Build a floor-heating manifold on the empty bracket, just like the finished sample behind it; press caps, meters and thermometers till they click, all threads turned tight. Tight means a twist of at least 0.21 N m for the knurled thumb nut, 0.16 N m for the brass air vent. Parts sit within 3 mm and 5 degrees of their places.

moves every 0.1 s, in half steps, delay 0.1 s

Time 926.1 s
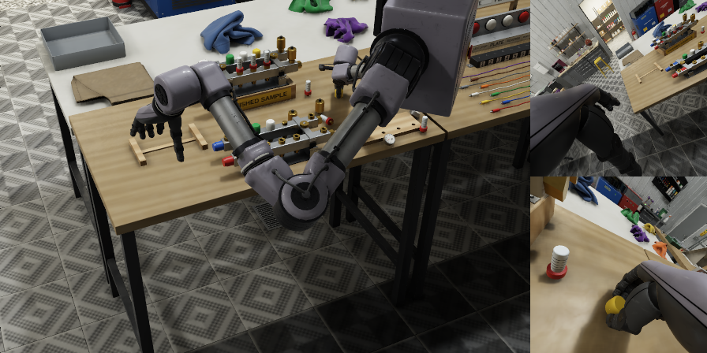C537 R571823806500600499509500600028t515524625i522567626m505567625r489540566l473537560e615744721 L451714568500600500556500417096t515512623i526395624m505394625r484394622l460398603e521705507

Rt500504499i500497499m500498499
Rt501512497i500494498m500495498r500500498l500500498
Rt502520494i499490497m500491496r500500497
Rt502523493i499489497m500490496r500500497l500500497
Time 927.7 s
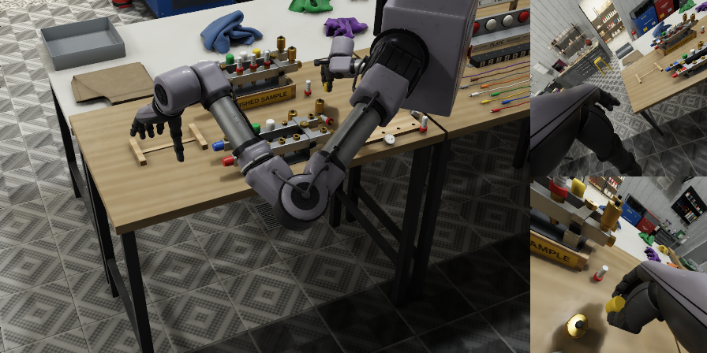C537 R557806787500600501482499598022t515527624i522564626m505564625r488542557l472539552e630744717 L451714568500600500556500417096t515512623i526395624m505394625r484394622l460398603e521705507

R438480414500464500500r500501499l500501499
R438484411499464501500
R440486413499464501500
R440486416499464501500
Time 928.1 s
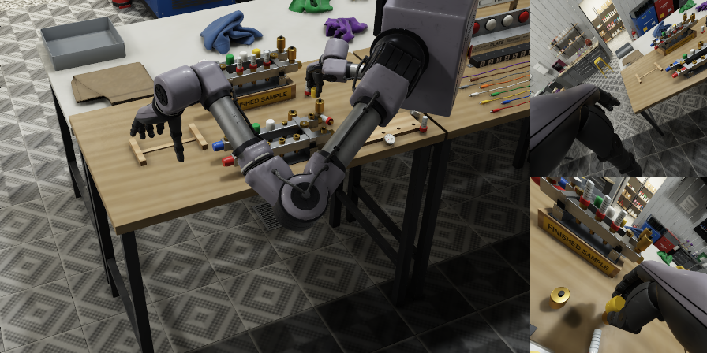C537 R545801768501600501457500590022t515527624i522564626m505564625r488543556l472540551e628750707 L451714568500600500556500417096t515512623i526395624m505394625r484394622l460398603e521705507

R438488414499466501500
R440488416500466500500
R440488416499466499500
R443490418497466500500
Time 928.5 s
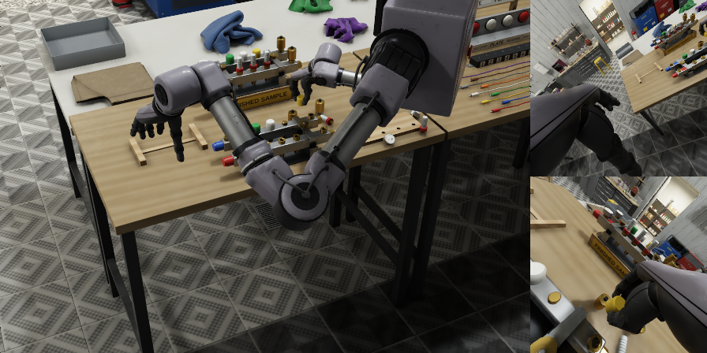C537 R532798750500600501436500577022t515527624i522564626m505564625r488543556l472540551e620755694 L451714568500600500556500417096t515512623i526395624m505394625r484394622l460398603e521705507

R447498426499468501500
R460512444500476500500
R473524462500484500500
R487522482
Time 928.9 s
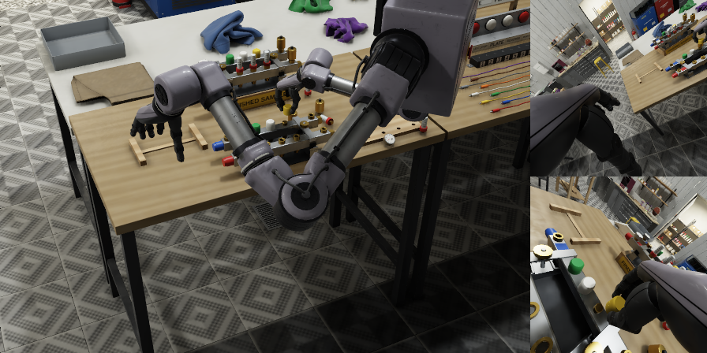C537 R521798735501600501420500561022t515527624i522564626m505564625r488543556l472540551e611758681 L451714568500600500556500417096t515512623i526395624m505394625r484394622l460398603e521705507

R496516493499498501500
R499508499
hold
hold
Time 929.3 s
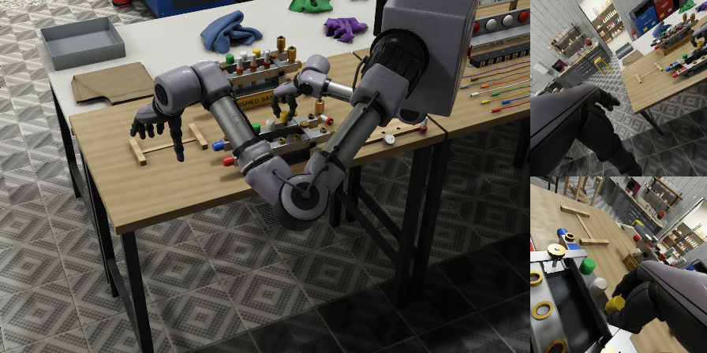C537 R519801732500600500418500558022t515527624i522564626m505564625r488543556l472540551e610758679 L451714568500600500556500417096t515512623i526395624m505394625r484394622l460398603e521705507

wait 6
R500502500
R503502500501500501500
R503504500
R503506500
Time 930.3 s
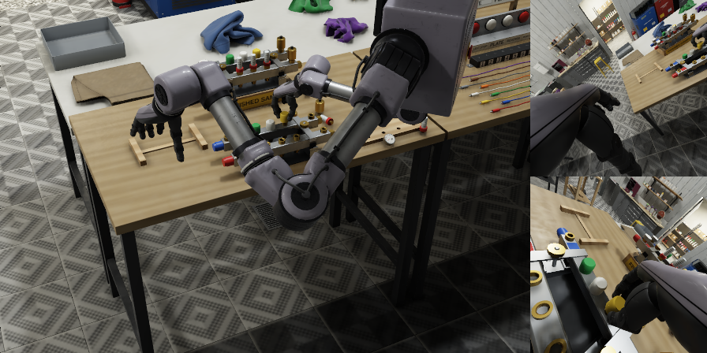C537 R519802733500600501418499558022t515527624i522564626m505564625r488543556l472540551e610758679 L451714568500600500556500417096t515512623i526395624m505394625r484394622l460398603e521705507

R500508500
R500510500
R500510500
R500512500
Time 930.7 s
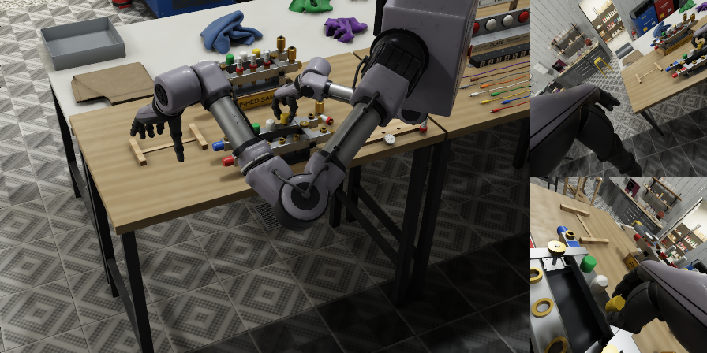C537 R520803733499600501418499558022t515527624i522564626m505564625r488543556l472540551e610758679 L451714568500600500556500417096t515512623i526395624m505394625r484394622l460398603e521705507

R500512500
R500512500
R500510500
R500512500
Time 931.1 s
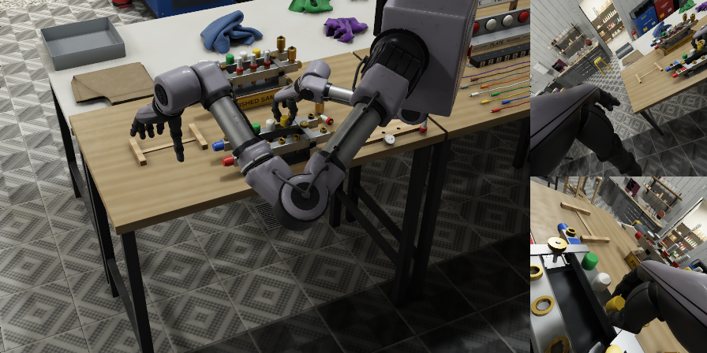C537 R520806733499600501418499558022t515527624i522564626m505564625r488543556l472540551e610758678 L451714568500600500556500417096t515512623i526395624m505394625r484394622l460398603e521705507

R500500500
R501498499
hold
hold
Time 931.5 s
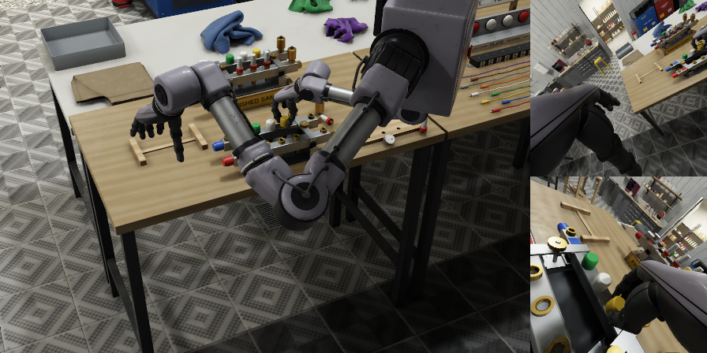C537 R519806732499600501418499558022t515526624i522564626m505564625r488543556l472540551e610758678 L451714568500600500556500417096t515512623i526395624m505394625r484394622l460398603e521705507

hold
hold
R501498499
R501496499
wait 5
Rt501511497i500494498m500494498
R500498500t500499500i500499500m500499500
Ri500501500m500501500
hold
Rt500500499i500501500m500501500
Rt500499500i500501500
R500496500t500495500i500505500m500505500r500500501
R500492500t500493500i501508499m500509499r500498505l500499504
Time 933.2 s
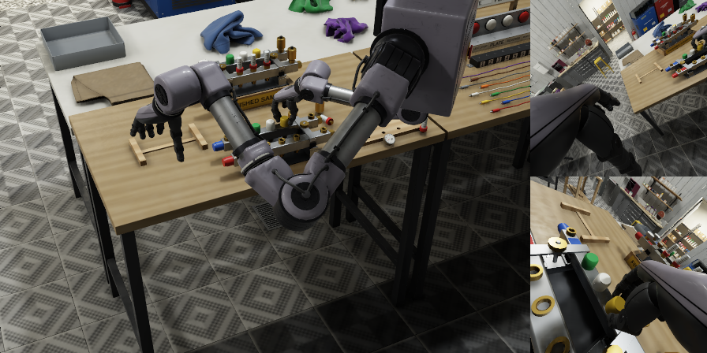C537 R519806732499600501418499558027t515524624i522566626m505567626r488543556l472540551e610758678 L451714568500600500556500417096t515512623i526395624m505394625r484394622l460398603e521705507

R500480500t500496500m500507499r500497506l501497505
R500468500t500499500m500503499r500498507l501498506
R500460500i500501500r500499505l500499505
R500456500r500500504
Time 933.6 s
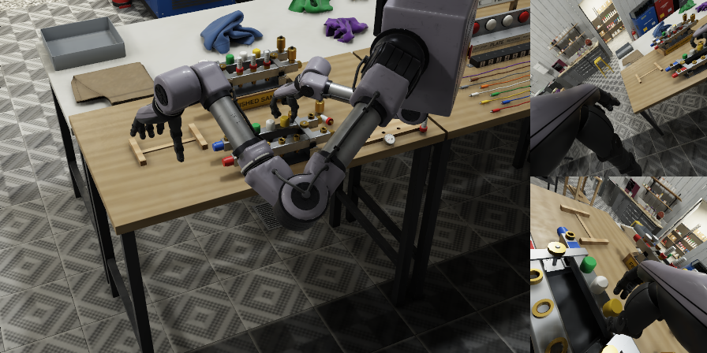C537 R519802732499600501418499558040t515519624i523574625m505574625r489540562l473538556e610758678 L451714568500600500556500417096t515512623i526395624m505394625r484394622l460398603e521705507

R500466500l500500502
R500480500
R500492500
hold
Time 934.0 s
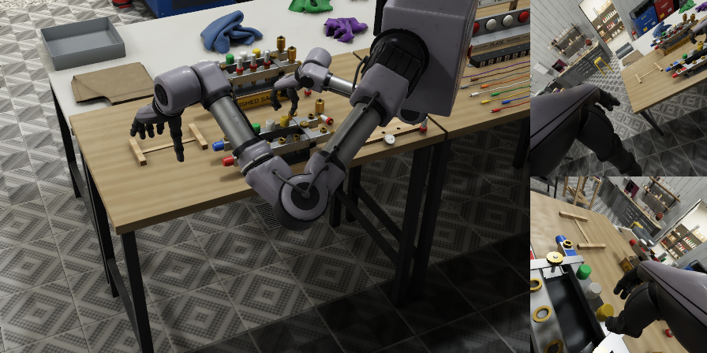C537 R520795732499600501418499558040t515519624i523574625m505574625r489540566l473538559e610758679 L451714568500600500556500417096t515512623i526395624m505394625r484394622l460398603e521705507

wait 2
Ri500501501m500499500
Rt500493501i501509502m500491496
Rt500482502i502520502m500476479
Rt500473500i502523500m500471460
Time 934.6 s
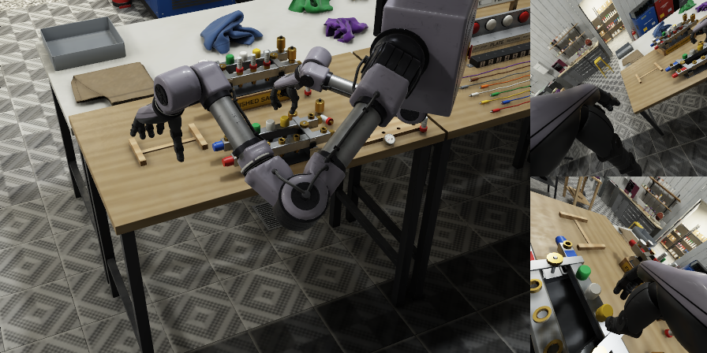C537 R520794732499600501418499558040t515519624i523575626m505573625r489540566l473538559e610758679 L451714568500600500556500417096t515512623i526395624m505394625r484394622l460398603e521705507

Rt500477497i502520497m500481461
Rm500494477
Rm500499491
Rm500500495
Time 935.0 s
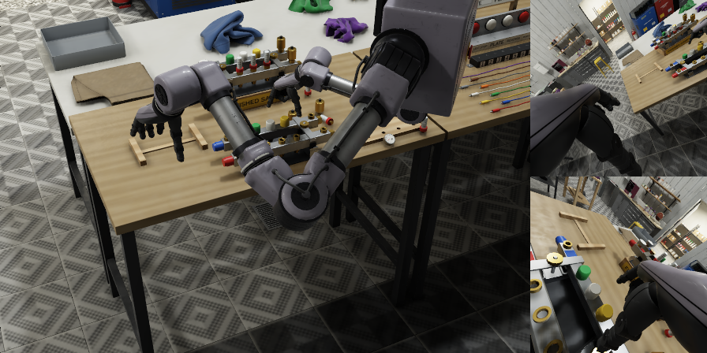C537 R520794732499600501418499558068t515490623i526604625m505543580r489540566l473538559e610758679 L451714568500600500556500417096t515512623i526395624m505394625r484394622l460398603e521705507

Rm500501496
hold
Rt501499500
hold
B502502492
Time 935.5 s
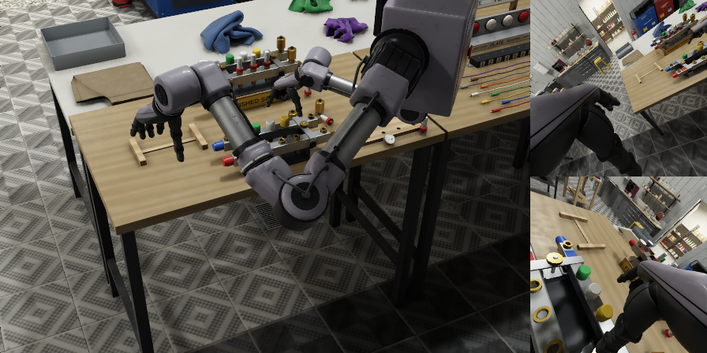C537 R520794732499600501418499558071t515488623i526605625m505544575r489540566l473538559e610758679 L451714568500600500556500417096t515512623i526395624m505394625r484394622l460398603e521705507

B505506476
B509511458
B512515444
B514516439
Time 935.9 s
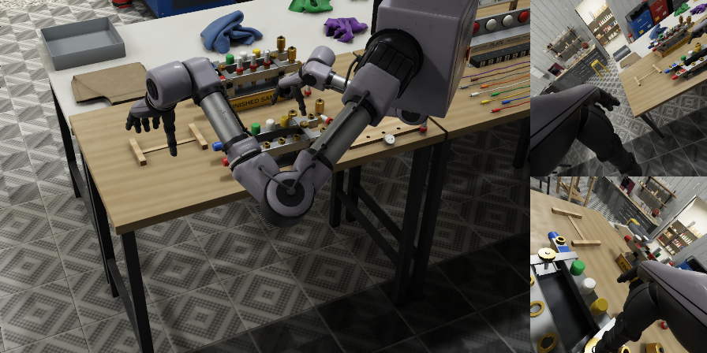C537 R524794736499600501422499563072t515487623i526605625m505544575r489540566l473538559e611758677 L446714576500600500551500414096t515512623i526395624m505394625r484394622l460398603e512705510

B513515442
B511513451
B507509467
hold
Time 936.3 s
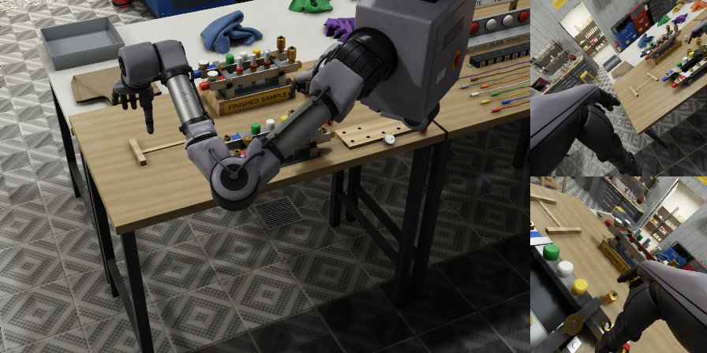C537 R537794743499600501434499575072t515487623i526605625m505544575r489540566l473538559e613758670 L433714598500600500536500407096t515512623i526395624m505394625r484394622l460398603e488706523

hold
hold
hold
hold
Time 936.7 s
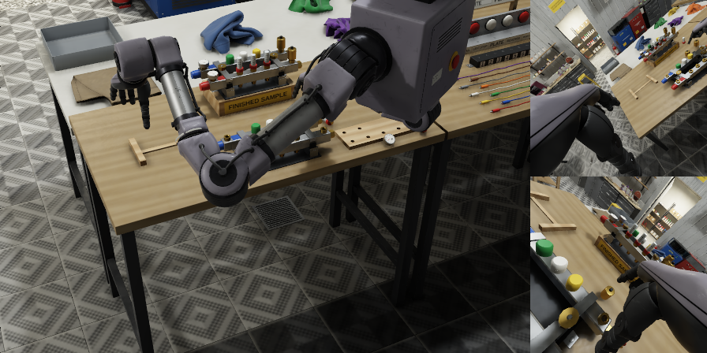C537 R539794743500600501435499576072t515487623i526605625m505544575r489540566l473538559e613758669 L432714601500600500534500406096t515512623i526395624m505394625r484394622l460398603e485705524

hold
R503502503501494499500t500508502i500498501
R506506506504488499500t500511502i500495501
R513512515508474497500t499513501i499492501
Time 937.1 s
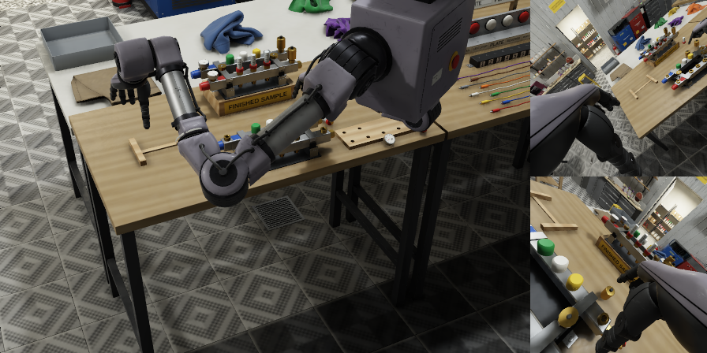C537 R539795744500600502433499574067t515492624i526603625m505544575r489540566l473538559e614758670 L432714601500600500534500406096t515512623i526395624m505394625r484394622l460398603e485705524

R520518522513458496500t499512500i499491500
R526524528517446494500t500510500i499490500
R529528531518440496500t500510500i499490500
R530528532521438498500t500510500i499490500
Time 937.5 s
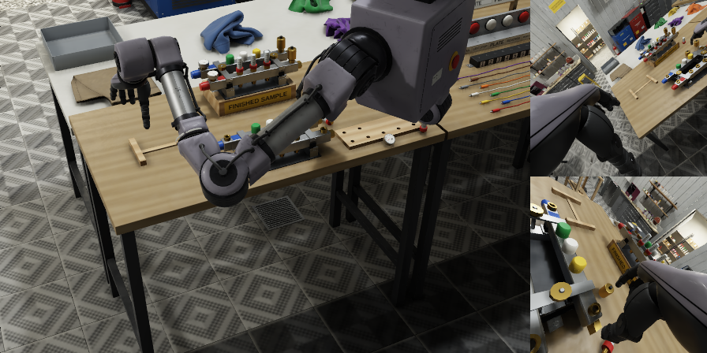C537 R544799749502599512413495550046t515507625i524591626m505544575r489540566l473538559e622757676 L432714601500600500534500406096t515512623i526395624m505394625r484394622l460398603e485705524

R531528534521438501500t500511500i499490500
R531528534520438503500t500510500i499490500
R531530534518440504500t500508500i499489500
R531532534518440507500t500498500i500496500
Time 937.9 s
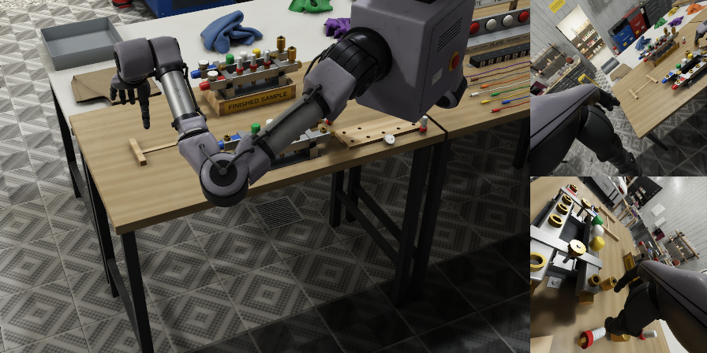C537 R550805756493596526401491506026t515519625i523578626m505544575r489540566l473538559e635751689 L432714601500600500534500406096t515512623i526395624m505394625r484394622l460398603e485705524

R531534531517442508500t500503499i499493499m500500499r500500499
R526534528514452508500t500499500i500498500r500500501
R519534521509464508500t500504500i500496500
R510528513504478504500t500506499i499494499r500500499
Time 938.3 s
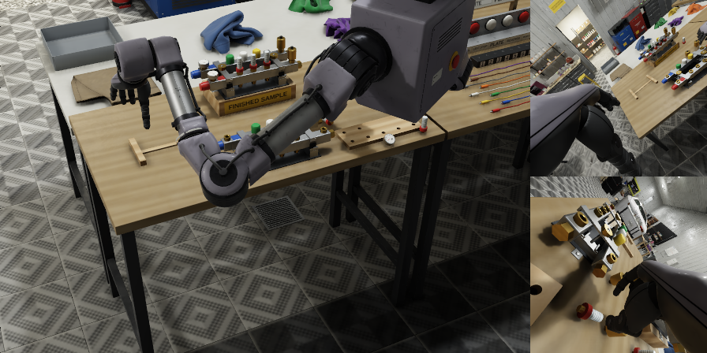C537 R554811762478592532405488470021t515521624i523571625m505544574r489540566l473538559e641744701 L432714601500600500534500406096t515512623i526395624m505394625r484394622l460398603e485705524

R503516506t500501500i500499500m500500501r500500499
R499508499500498500500t500502500i500498500
Rt500499501i500502501r500500501
R501500501i500501500
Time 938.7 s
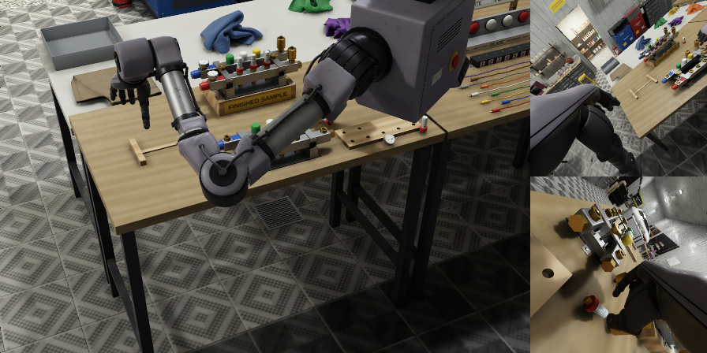C537 R555815764473591531409487461017t515524624i522568626m505544575r489540566l473538559e639744704 L432714601500600500534500406096t515512623i526395624m505394625r484394622l460398603e485705524

hold
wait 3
R500506500
R500512500t500503499i500499500
R501522501t500504499i500498500
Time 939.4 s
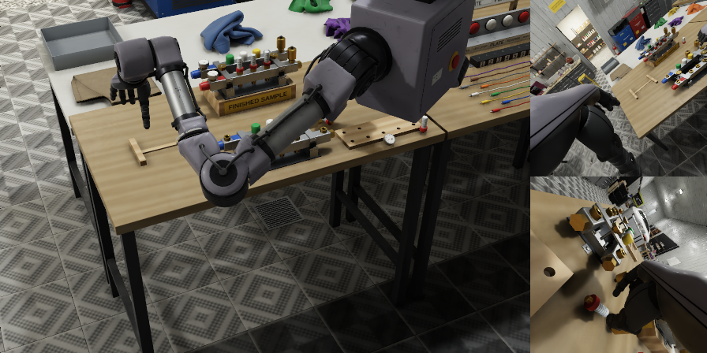C537 R556816764473591531409487461018t515524625i522569625m505544575r489540566l473538559e639744704 L432714601500600500534500406096t515512623i526395624m505394625r484394622l460398603e485705524

R503532500t501511498i499491498m500500498r500500498l500500499
R503534500t500501500i500498500m500500499r500499500l500500501
R500526500t500504499i499495499r500500499l500500499
R499516501t499497501i500503501m500500501r500500501l500500501
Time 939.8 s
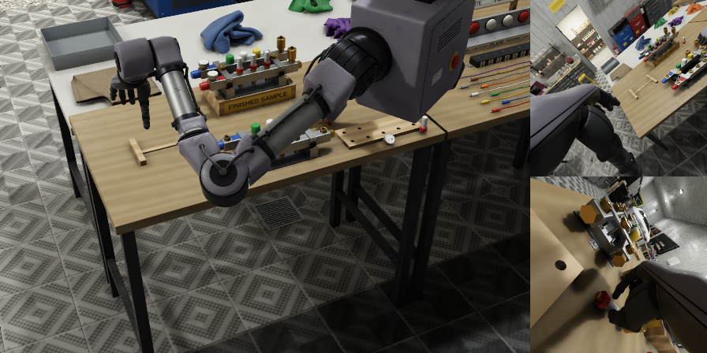C537 R556822764473591531409487461009t515530624i522564625m505544573r489540565l473537559e636745704 L432714601500600500534500406096t515512623i526395624m505394625r484394622l460398603e485705524

R500510500t500502501i500499501
Rt500502501i500498501
Rt500504500i499496500
Rt500505500i499494500
